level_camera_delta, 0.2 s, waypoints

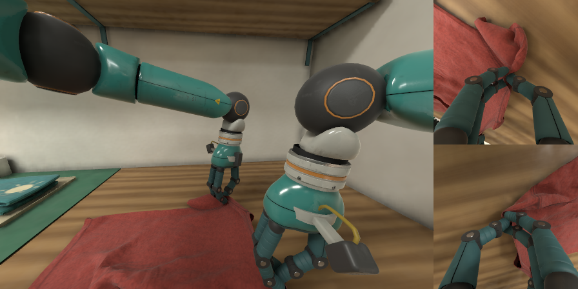R 90 226 154, -14 99 -1, -99 -14 4, 0, tips 0 -2 141, 12 6 145, -12 -1 142. L 16 232 347, -11 99 -4, 78 11 62, 0, tips 0 9 144, 12 -3 146, -12 -2 146. Base. Head 18 14. Camera 288, 0 25 97, 100 0 0

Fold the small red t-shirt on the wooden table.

R520510500500500508500t500516490i500484492m500490495 L515510505498501505500t500475485i500520489m500520489 B500500500
